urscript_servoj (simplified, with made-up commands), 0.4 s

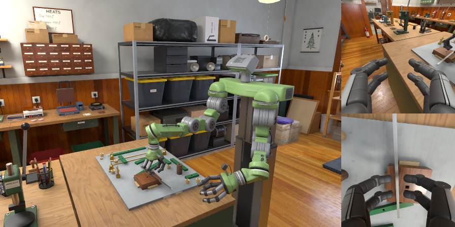R joints -14 46 41 16 47 -129 54, 662 -46 85, 0 0 -100, 99 12 0, 21, tips 18 -18 130, 18 18 130, -18 18 130, -18 -18 130. L joints 38 -19 97 26 87 -87 47, 625 350 171, 82 -43 -37, -47 -88 0, 44, tips 18 30 147, 18 -30 147, -18 -30 147, -18 30 147. Torso joints 668. Base. Camera 1190 1040 749, -49 -83 -25, -86 51 0
right: servoj([-0.2499, 0.7990, 0.7207, 0.2816, 0.8132, -2.2570, 0.9425])
right: rq_move(213)
right: set_thumb([0.018, -0.018, 0.130])
right: set_index([0.018, 0.018, 0.130])
right: set_middle([-0.018, 0.018, 0.130])
right: set_ring([-0.018, -0.018, 0.130])
left: servoj([0.6551, -0.3399, 1.6890, 0.4545, 1.5231, -1.5146, 0.8280])
left: rq_move(165)
left: set_thumb([0.018, 0.030, 0.147])
left: set_index([0.018, -0.030, 0.147])
left: set_middle([-0.018, -0.030, 0.147])
left: set_ring([-0.018, 0.030, 0.147])
set_torso([0.668])
set_base([0.000, 0.000, 0.0000])

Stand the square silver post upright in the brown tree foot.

right: servoj([-0.2525, 0.8118, 0.7036, 0.2805, 0.8087, -2.2487, 0.9399])
right: set_thumb([0.018, -0.019, 0.130])
left: servoj([0.6563, -0.3255, 1.6776, 0.4466, 1.5230, -1.5131, 0.8257])
left: set_ring([-0.018, 0.031, 0.147])
set_base([-0.001, -0.001, -0.0014])
